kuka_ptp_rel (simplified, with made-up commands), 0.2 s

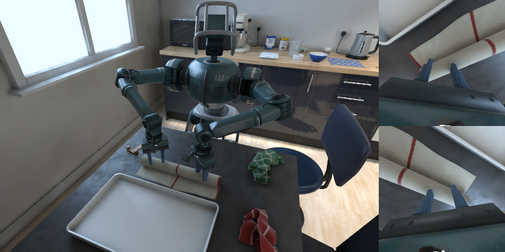R joints 103 24 -114 88 -77 72 19, 499 -105 60, 0 0 -100, 64 -77 0, 44. L joints 99 26 -109 88 -81 75 19, 500 109 61, 0 0 -100, -65 -76 0, 44. Torso joints 273. Base. Camera 1109 300 705, -78 -31 -54, -37 93 0

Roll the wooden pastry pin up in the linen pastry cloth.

R: PTP_REL {A1 2.39, A2 1.68, A3 -0.98, A4 6.25, A5 0.04, A6 -0.80, A7 3.92}
L: PTP_REL {A1 2.26, A2 1.98, A3 -1.02, A4 6.26, A5 0.28, A6 -0.57, A7 3.80}
SET_torso({t1 1.2})
